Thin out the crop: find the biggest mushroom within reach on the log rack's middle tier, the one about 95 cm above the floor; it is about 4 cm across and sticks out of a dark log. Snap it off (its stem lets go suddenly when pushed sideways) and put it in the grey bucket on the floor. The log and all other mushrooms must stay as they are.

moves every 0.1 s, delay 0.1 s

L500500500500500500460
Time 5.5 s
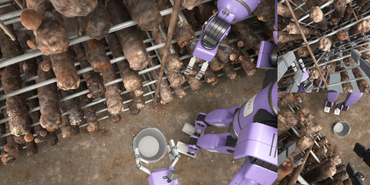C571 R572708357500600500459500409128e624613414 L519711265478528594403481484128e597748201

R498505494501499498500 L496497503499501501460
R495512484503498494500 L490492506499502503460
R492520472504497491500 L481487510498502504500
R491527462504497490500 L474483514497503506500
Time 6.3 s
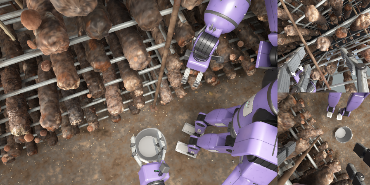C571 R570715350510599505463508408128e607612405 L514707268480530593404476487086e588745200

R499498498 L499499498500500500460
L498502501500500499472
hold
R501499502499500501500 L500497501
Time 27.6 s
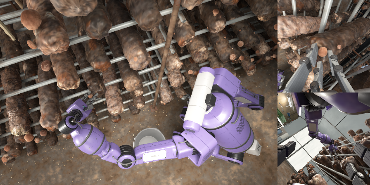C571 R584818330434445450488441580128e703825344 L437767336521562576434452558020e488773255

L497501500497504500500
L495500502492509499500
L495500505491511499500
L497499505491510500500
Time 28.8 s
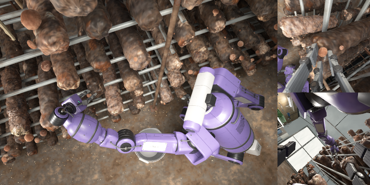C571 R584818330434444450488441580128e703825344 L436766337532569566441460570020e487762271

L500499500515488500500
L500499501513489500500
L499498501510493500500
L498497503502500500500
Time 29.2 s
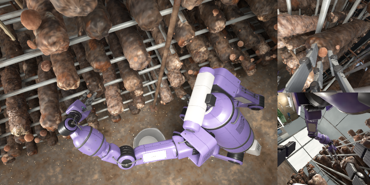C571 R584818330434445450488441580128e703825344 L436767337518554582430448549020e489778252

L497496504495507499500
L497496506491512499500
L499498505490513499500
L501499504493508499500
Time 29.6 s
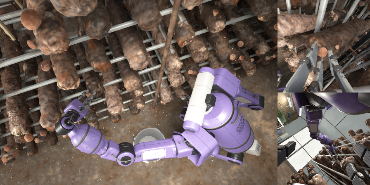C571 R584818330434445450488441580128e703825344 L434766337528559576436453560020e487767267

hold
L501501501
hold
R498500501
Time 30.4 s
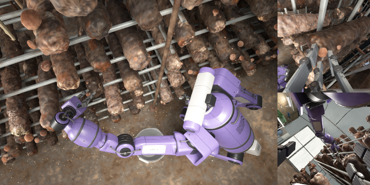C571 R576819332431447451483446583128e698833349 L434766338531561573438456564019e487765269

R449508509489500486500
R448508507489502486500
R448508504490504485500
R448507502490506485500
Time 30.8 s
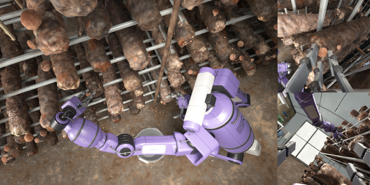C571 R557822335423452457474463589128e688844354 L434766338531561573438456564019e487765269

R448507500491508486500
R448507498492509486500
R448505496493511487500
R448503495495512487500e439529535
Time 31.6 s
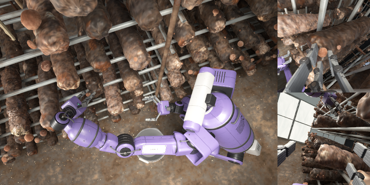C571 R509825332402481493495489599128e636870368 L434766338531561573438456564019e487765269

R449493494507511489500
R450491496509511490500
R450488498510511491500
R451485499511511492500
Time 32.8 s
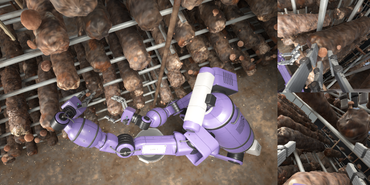C571 R456805332411494546542447574128e568854342 L434766338531561573438456564019e487765269

R488480506508515505500
R491480505507516505500
R493480505505516506500
R496481505504515507500
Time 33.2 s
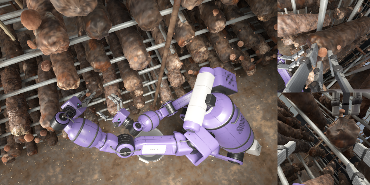C571 R451796334426482564562444555128e557844337 L434766338531561573438456564019e487765269

R498482505504515507500
R499483504504515507500
R501486504503513506500
R502490503502509504500
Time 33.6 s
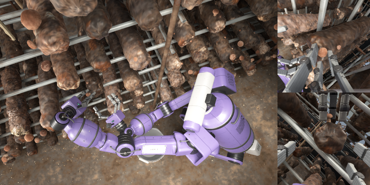C571 R450789336443471577576448538128e550836334 L434766338531561573438455564019e487765269

R501494502500505502500
R500498501
R500500500500500500500
hold
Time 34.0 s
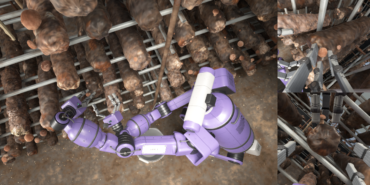C571 R450786337451468581582451530128e547831333 L434766338531561573438456564019e487765269

R498499502500500501500
R491494509496500505500e488488506
R484488517492501509500e479475511
R481486523493501508500e479474511
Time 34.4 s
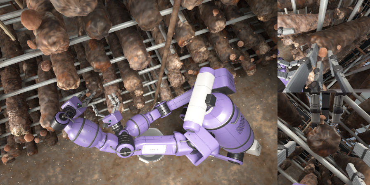C571 R449785338452468582583454531128e545829334 L434766338531561573438455564019e487765269

R482487526495501505500e485480510
R486490523497500503500
R490493517
R495498509
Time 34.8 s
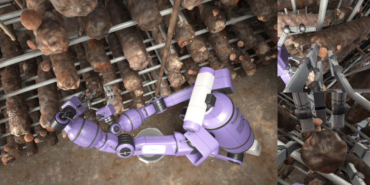C571 R441779348457470585588465532128e538820338 L434766338531561573438456564019e487765269

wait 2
R500500500500500500460
R500500500500500500460
R500500500500500500460
hold
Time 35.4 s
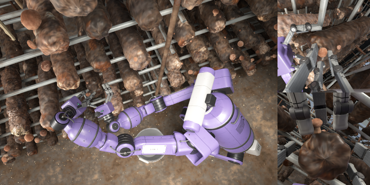C571 R440779350456470585588465533128e537819339 L434766338531561573438456564019e487765269

R500500501
R500500501500500500460
R500500501500500500460
R499501500500500499490
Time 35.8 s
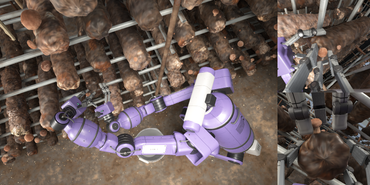C571 R440779351457470585588465533097e537819339 L434766338531561573438455564019e487765269

R499501500500500499490
R499500500500500500490
hold
hold
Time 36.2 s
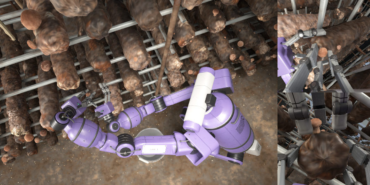C571 R440779351457470585588465532096e537819339 L434766338531561573438455564019e487765269

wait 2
R500501499 L501500502497503500500
R501501498 L501500503496504499500
R502501498 L501500504497503499500
R503501496 L501500504498503500500
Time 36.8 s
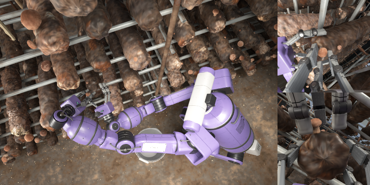C571 R440779351457470585588465532096e537819339 L434766338534563570439458567020e487762273

R503501495 L500499504498503501500
R504501494 L500499505497503501500
R505501493 L500499506498503501500
R506501493 L500498506499503501500e510472531
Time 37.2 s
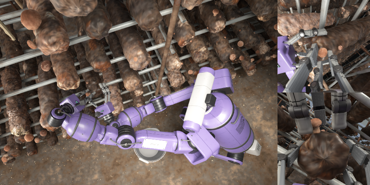C571 R441779351457470585588465532096e537819339 L434766338537565566441462571019e489754281

Le509477525
R505500493
hold
R504501492 L499499505
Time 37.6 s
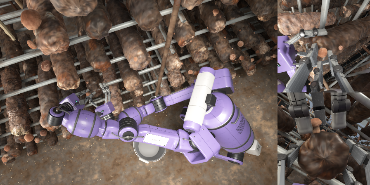C571 R441779350457470585588465532096e537819339 L434765338538565566441462572019e491749287

Le498505496
L499499506502499503500e491523475
L499499506504496503500e487537460
L499499504507494503500
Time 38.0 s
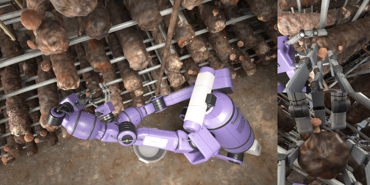C571 R441779351458469585588465531096e537819339 L434766338535565567440461570019e488757277

R505501492 L498497506510491503500
L498495506513489503500
R505501491 L497493506513489503500
R506502491 L495492506510493502500
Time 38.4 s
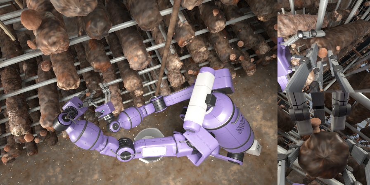C571 R442779350457470585588464531096e538820339 L433764340523556579433450555019e487770261

R504499494 L497496500501500500500
L497497500496505499500
L498498502492508499500
R501499498 L499499501491509499500
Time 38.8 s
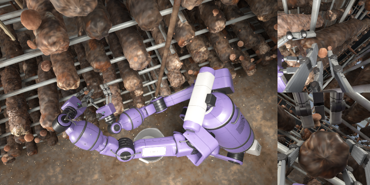C571 R442779349457470585588464532095e538821338 L432763340526557578434452557019e487768264

L501499500
hold
L500500498
R501499498
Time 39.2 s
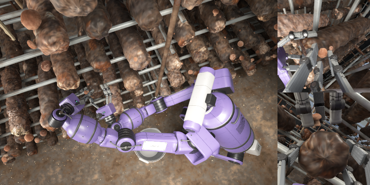C571 R443779349457470585588464532095e539821338 L432763340531562572438456564019e488758275

hold
L500500500
L500500500
L501499499
L501499499
hold
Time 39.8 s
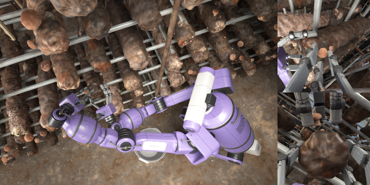C571 R443779349457470585588464532095e539821338 L432763340531562572438456564019e488758275

hold
R500499498500499500533 L500500498500501500507
L499498492
L498495485499499500500
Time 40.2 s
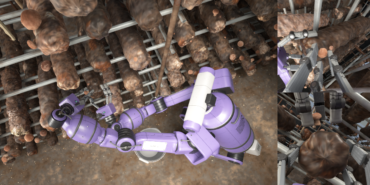C571 R443779349456470585587464532095e539821338 L432763339532562572438456565019e488758275

L496492475498498501500
L494489467498496502500
R501500500499500501500 L492487461496493503500
R501501500 L491487457493489504500
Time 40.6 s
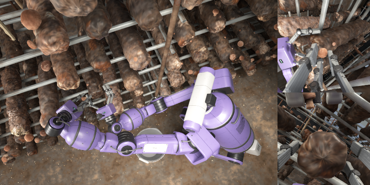C571 R443779348456470585587464533126e539821338 L430759328527564572436456563020e488755271

R502502496500499500500 L493491459491487505500
R505504491501498500500 L497499463490486506500
R509508484502496501500 L501508468491486506500
R513511478502495502500 L504516471491486506500
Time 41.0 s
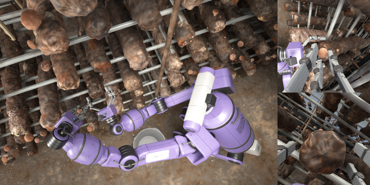C571 R445781344454469583587465535128e541824337 L428757309504576564426459554020e491758248

R519516472502494502500 L507524473490487506500
R524520469502493502500e520526497 L511531474490487506500
R529523471501493502500e523529499 L514538476490488506500
R532524476499494503500e525529499 L517543479489489506500
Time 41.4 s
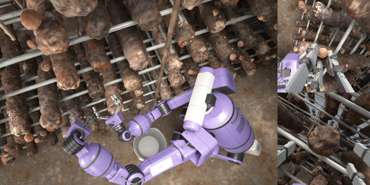C571 R453788333447466578584466542128e547832336 L431768299486584553421459545020e497763232

R536525483498495503500e528530501 L518546482490491505500
R539524491497495503500e530530505 L519547485491493504500
R541522499496496504500e532531510 L520548488491494503500
R543520506496497504500e532530514 L520548490492494503500
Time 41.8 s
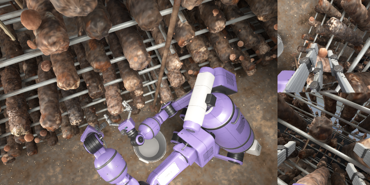C571 R470798327441467574581471551128e559846337 L439788291473589537418459540020e510763214

R543517512497497504500e533528519 L521548491493496503500
R543514515498496504500e534526523 L521548492493497503500
R543511518498496504500e534523526 L522548494493498503500
R543510521498497504500e534521528 L522548495493499502500
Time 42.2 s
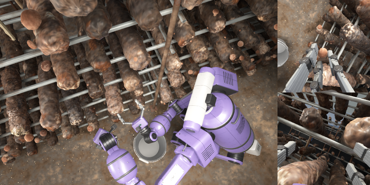C571 R488805331438467571578478558128e574858345 L448810288466591525418459540020e519759206

R542508523499497504500e534518530 L522548495493499501500
R540507524499497504500e534515532 L522548496494500501500
R532505521499497503500 L522548497494501501500
R524504516499498503500 L523547498494501501500
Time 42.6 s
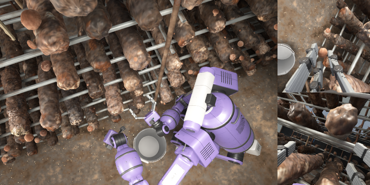C571 R507808342435465567575483564128e593868360 L459833286463592515419461544020e521760204

R513502509 L524548498495502501500
L524547498495503500500
L524547499495504499500
L524547500495504499500
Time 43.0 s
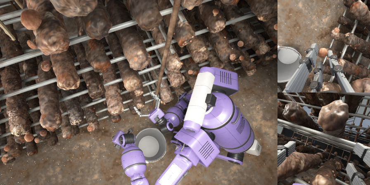C571 R511809344435465567575485565128e596868363 L470854285464593509421464550020e518768205

L526547500495505500500
L527547500495506499500
L526546500495507499500e493530506
L526546500495507498500e494531507
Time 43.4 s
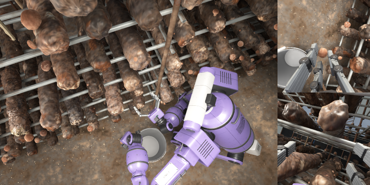C571 R511809344435465567575485564128e596869363 L481875285465594505426469560020e514781207

L528545502495508498500e495532507
L529545501495509497500e498535507
L529545501495510497500e500535507
L529544501495512496500
